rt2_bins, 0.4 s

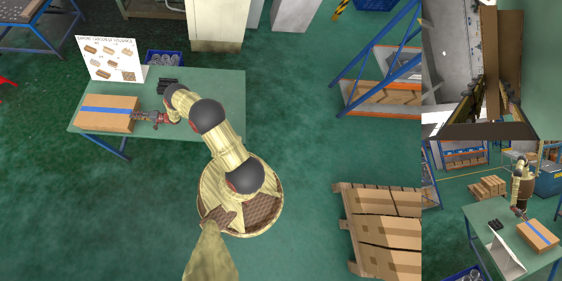R 791 195 71, 69 72 -7, -5 -5 -100, 33. Base. Camera 28 156 1021, 30 -25 -92, -62 -78 0

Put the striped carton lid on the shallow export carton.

0 128 129 122 129 126 128 254 128 128 128
